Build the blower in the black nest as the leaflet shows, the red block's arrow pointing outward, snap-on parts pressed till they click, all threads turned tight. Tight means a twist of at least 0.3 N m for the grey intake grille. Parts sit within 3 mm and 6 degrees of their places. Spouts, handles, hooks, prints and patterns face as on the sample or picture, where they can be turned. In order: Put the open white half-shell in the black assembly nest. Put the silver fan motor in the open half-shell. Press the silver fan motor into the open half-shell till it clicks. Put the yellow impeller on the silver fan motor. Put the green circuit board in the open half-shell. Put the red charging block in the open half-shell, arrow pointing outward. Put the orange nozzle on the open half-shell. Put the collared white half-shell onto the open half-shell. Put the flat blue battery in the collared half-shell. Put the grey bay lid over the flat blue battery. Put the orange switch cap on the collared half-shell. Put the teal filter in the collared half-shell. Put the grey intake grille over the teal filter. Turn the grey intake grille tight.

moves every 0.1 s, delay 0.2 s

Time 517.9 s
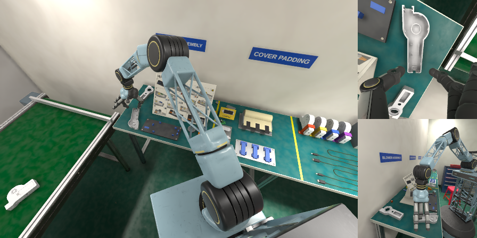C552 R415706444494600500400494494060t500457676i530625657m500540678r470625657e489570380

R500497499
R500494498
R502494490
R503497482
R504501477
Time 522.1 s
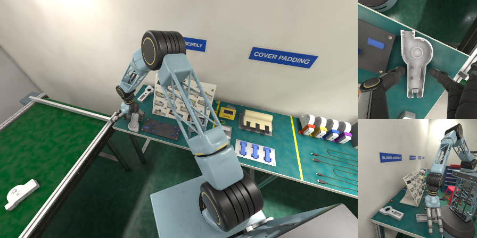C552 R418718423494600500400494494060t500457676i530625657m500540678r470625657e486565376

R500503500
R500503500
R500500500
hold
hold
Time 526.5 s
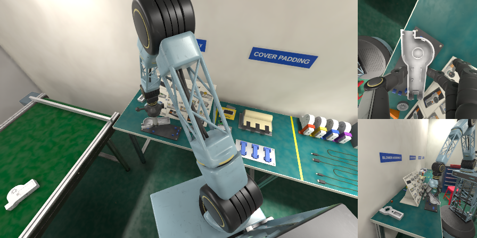C552 R464703409500600505493495600042t500466675i530595676m500531678r470594676e491535350

R521509493501522500500
R513514496500515500500
R506514498500508499500
R502510499
R500505500
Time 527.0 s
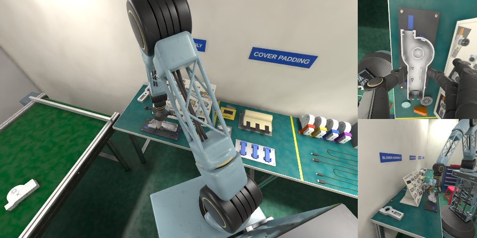C552 R474708405502600506529494596042t500466675i530595676m500531678r470594676e488535349

R500502500500500500500
hold
hold
R500500500
R500502500
R501504499
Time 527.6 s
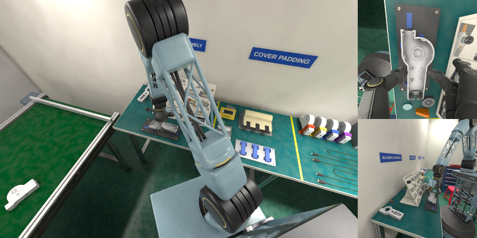C552 R473709405502600506529494596042t500466675i530595676m500531678r470594676e487536350

R501506499499500500500
R501506499
R500505500
R500505499
R500505500
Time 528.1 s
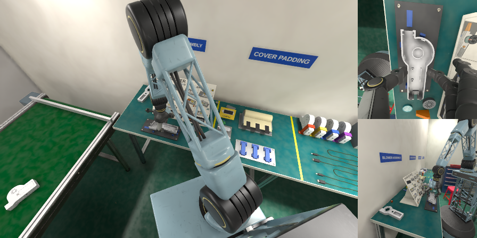C552 R474712405502600505529494596042t500466675i530595676m500531678r470594676e487538352

R500506500
R500506500
R500506499
R500505500
R501505500
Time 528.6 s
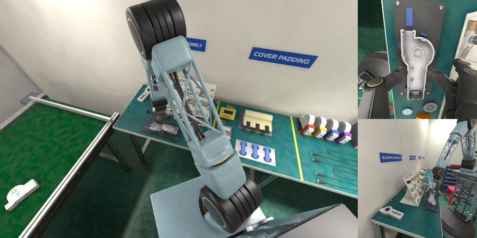C552 R474715405502600505529494596042t500466675i530595676m500531678r470594676e486540354

R501506500
R501506500
R501508499
R501507500
R501500500
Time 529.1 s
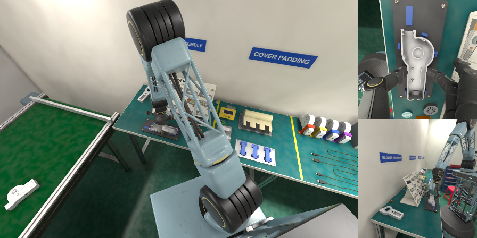C552 R473717405502600505529495596042t500466675i530595676m500531678r470594676e486542356

hold
hold
hold
hold
hold
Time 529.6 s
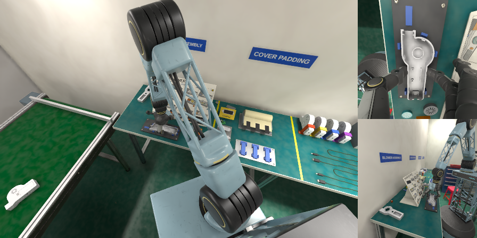C552 R474716405502600505529495596042t500466675i530595676m500531678r470594676e486542355

Rt500513497m500480494
Rt500502499m500496499
Rt500499500m500501500
hold
Rt500499500
Rt500499500m500499500
Rt500495500m500503500
Rt500493500i500513493m500506500r500514493
Rt500493501i500517491m500507500r500520489
Rt500493501i500517490m500503500r500523486
R500499500i500515489r500515489
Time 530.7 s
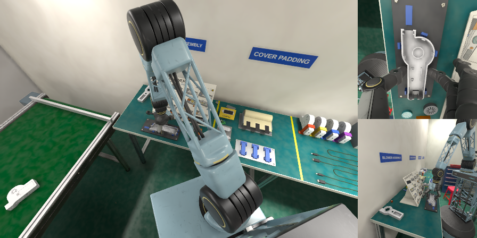C552 R474716405502600505529495596055t500460675i530605671m500538678r470606671e486541355

R500496499i500513490r500510492
R500490500t500498500i500510492r500505496
R500482500t500502500r500503497
R500480500t500503500r500505496
R500483500t500503500
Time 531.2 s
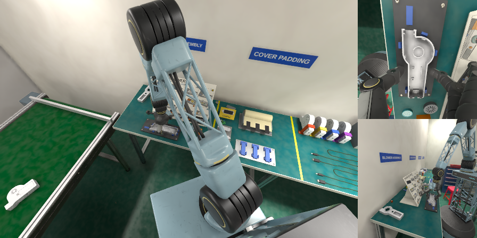C552 R474714405502600505529494596061t500455676i530623658m500539678r470621660e487539353

R500490500i500501499
R500495500t500502500
R500499500
hold
hold
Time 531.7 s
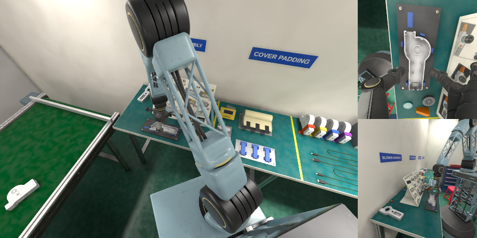C552 R474708405502600505529494596058t500458676i530624657m500539678r470624657e488536350

Rt500499500m500501500
Rt500488503m500511503
Rt500470505m500529504
Rt500459502m500538502
Rt500459496m500536497
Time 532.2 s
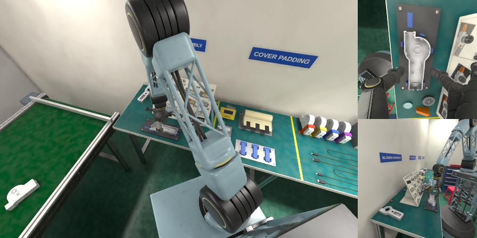C552 R474708405502600505529494596080t500448679i530624657m500551681r470624657e488536350

Rt500474495m500525496
Rt500486496
hold
hold
R501495500t500502500m500497500
